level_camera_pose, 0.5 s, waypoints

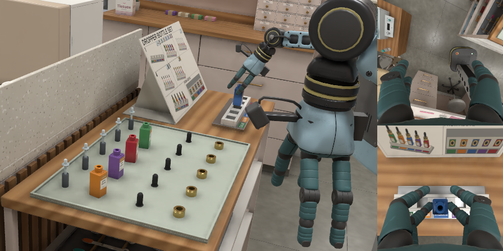R 221 490 1621, -48 87 14, 28 0 96, 36, tips 19 -26 131, 19 26 131, -19 21 131, -19 -21 131. L 176 296 512, 0 100 0, -6 0 100, 112, tips 19 66 131, 19 -66 131, -19 -66 131, -19 66 131. Base. Camera 1459, 4 38 93, 99 -10 0
R555623655452587514528500596036t500500500i500500500m500500500r500500500 L544574378500600500494500600112t500500500i500500500m500500500r500500500 B500500500

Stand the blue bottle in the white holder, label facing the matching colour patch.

R556624656452587514528500596036t500499500m500488496r500512496
